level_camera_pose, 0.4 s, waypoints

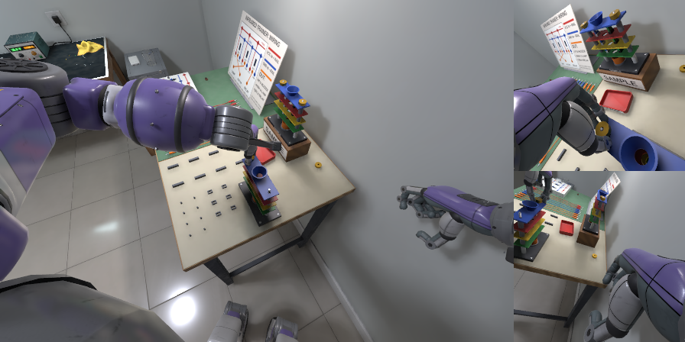R 321 404 154, -17 98 -2, -16 0 99, 30, tips 16 16 107, 16 78 108, 6 44 74, -10 40 66. L -20 438 364, -1 100 0, -11 -1 -99, 20, tips 15 -26 125, 24 -62 126, 6 -60 126, -10 -40 66. Base. Camera 606, 0 82 58, 100 0 0
R580601288483598498484500599030t500500500i500500500m500500500r500500500 L495610341499600500489499401020t500500500i500500500m500500500r500500500 B500500500

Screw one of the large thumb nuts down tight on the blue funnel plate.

Rt499500500m500500499 L495610340500600499422499437001t501483496i498512497m499507497r500500497
